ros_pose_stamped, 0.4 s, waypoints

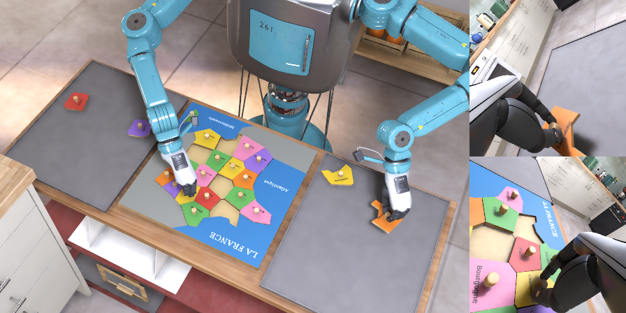R 615 -51 40, 1 2 -100, 64 76 2, 7, tips 15 31 124, 16 59 125, 6 45 63. L 472 458 86, -1 -1 -100, -73 -69 1, 2, tips 15 -34 124, 16 -57 126, 6 -45 63. Base. Camera 1258 395 1281, -52 -25 -81, -45 90 1
right_pose: {position: {x: 0.6150, y: -0.0505, z: 0.0396}, orientation: {x: -0.343, y: -0.939, z: -0.010, w: 0.000}}
right_gripper: {position: 0.0065}
right_thumb: {thumb_x: 0.0152, thumb_y: 0.0308, thumb_z: 0.1235}
right_index: {index_x: 0.0159, index_y: 0.0594, index_z: 0.1249}
right_middle: {middle_x: 0.0062, middle_y: 0.0453, middle_z: 0.0628}
left_pose: {position: {x: 0.4719, y: 0.4578, z: 0.0856}, orientation: {x: 0.918, y: -0.396, z: -0.002, w: 0.005}}
left_gripper: {position: 0.0022}
left_thumb: {thumb_x: 0.0152, thumb_y: -0.0336, thumb_z: 0.1243}
left_index: {index_x: 0.0160, index_y: -0.0569, index_z: 0.1260}
left_middle: {middle_x: 0.0063, middle_y: -0.0447, middle_z: 0.0629}
base: {forward: 0.0000, left: 0.0000, turn_left: 0.000}

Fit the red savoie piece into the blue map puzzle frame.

right_pose: {position: {x: 0.6060, y: -0.0821, z: 0.0692}, orientation: {x: -0.343, y: -0.939, z: -0.010, w: 0.000}}
right_gripper: {position: 0.0140}
right_thumb: {thumb_x: 0.0152, thumb_y: 0.0264, thumb_z: 0.1241}
right_index: {index_x: 0.0149, index_y: 0.0672, index_z: 0.1249}
right_middle: {middle_x: 0.0063, middle_y: 0.0442, middle_z: 0.0697}
left_pose: {position: {x: 0.4594, y: 0.3439, z: 0.0852}, orientation: {x: 0.853, y: -0.522, z: -0.009, w: 0.019}}
left_gripper: {position: 0.0000}
left_thumb: {thumb_x: 0.0162, thumb_y: -0.0431, thumb_z: 0.1216}
left_index: {index_x: 0.0178, index_y: -0.0471, index_z: 0.1229}
left_middle: {middle_x: 0.0063, middle_y: -0.0447, middle_z: 0.0627}
